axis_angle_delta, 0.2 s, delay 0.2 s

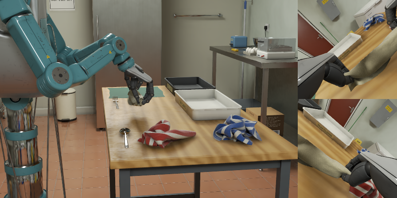R 461 -115 100, -6 5 -100, 100 -5 -7, 0, tips 15 41 122, 22 56 125, 5 57 124. L 458 110 101, -1 -7 -100, -100 2 0, 0, tips 14 -36 125, 17 -50 125, 4 -48 126. Base. Camera 292 -1652 437, 13 97 -21, 99 -13 -1

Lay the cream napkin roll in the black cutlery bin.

right position: 0.2 0.0 0.6; rotation: 0.00 0.00 -1.00 1.0; gripper: 0.0; thumb: 0.1 1.1 -0.4; index: -0.1 -1.0 -0.4; middle: 0.0 -0.4 -0.2
left position: 0.5 0.1 0.7; rotation: 0.08 0.04 -1.00 0.8; thumb: 0.3 -2.2 -0.8; index: 0.2 1.4 -0.5; middle: 0.0 0.8 -0.5
base: 0.0 0.0 0.0
